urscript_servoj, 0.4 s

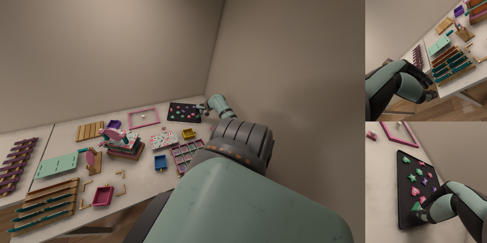R joints -18 36 44 91 78 -76 -4, 252 -639 53, 0 0 -100, 96 -27 0, 0, tips 13 30 105, 13 48 106, 5 37 58. L joints 20 15 8 128 80 -136 44, 423 238 195, 0 0 -100, -93 38 0, 14, tips 13 -26 105, 17 -52 106, 3 -52 106. Torso joints 310. Base. Head -59 46. Camera 64 -70 637, 31 -59 -75, -85 -52 5
servoj([-0.3155, 0.6275, 0.7617, 1.5917, 1.3543, -1.3243, -0.0683]) # right
rq_move(255) # right
set_thumb([0.013, 0.030, 0.105]) # right
set_index([0.013, 0.048, 0.106]) # right
set_middle([0.005, 0.037, 0.058]) # right
servoj([0.3427, 0.2613, 0.1458, 2.2316, 1.3883, -2.3746, 0.7718]) # left
rq_move(212) # left
set_thumb([0.013, -0.026, 0.105]) # left
set_index([0.017, -0.052, 0.106]) # left
set_middle([0.003, -0.052, 0.106]) # left
set_torso([0.310])
set_base([0.000, 0.000, 0.0000])
set_head([-1.0242, 0.8103])

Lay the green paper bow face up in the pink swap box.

servoj([-0.3233, 0.6329, 0.7627, 1.6035, 1.3642, -1.3329, -0.0589]) # right
set_thumb([0.014, 0.036, 0.103]) # right
set_index([0.014, 0.042, 0.104]) # right
rq_move(210) # left
set_index([0.017, -0.053, 0.106]) # left
set_base([0.000, 0.000, -0.0001])
set_head([-1.0228, 0.8102])
